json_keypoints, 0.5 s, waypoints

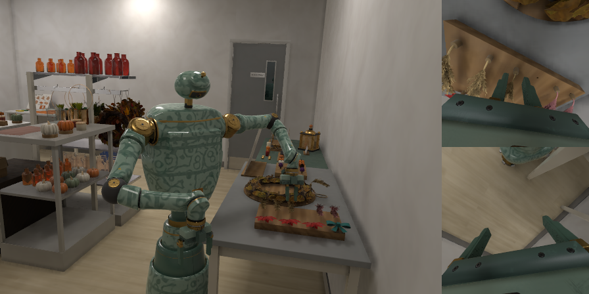R 433 -194 29, 0 0 -100, 0 100 0, 110. L 336 448 87, 22 -15 -96, 57 82 -1, 30. Base. Camera 1323 -789 683, -77 60 -22, 61 79 4
{"right": {"points": [433.1, -193.9, 148.9, 433.4, -259.1, 28.9, 433.3, -129.1, 28.8]}, "left": {"points": [309.6, 466.4, 203.1, 349.7, 468.4, 87.3, 321.4, 427.3, 87.5]}, "base": [0.0, 0.0, 0.000]}

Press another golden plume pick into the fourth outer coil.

{"right": {"points": [433.4, -193.8, 148.7, 433.7, -258.9, 28.8, 433.6, -128.9, 28.6]}, "left": {"points": [314.0, 462.8, 168.1, 354.2, 465.8, 52.4, 325.9, 424.6, 52.3]}, "base": [-0.1, 0.1, 0.000]}
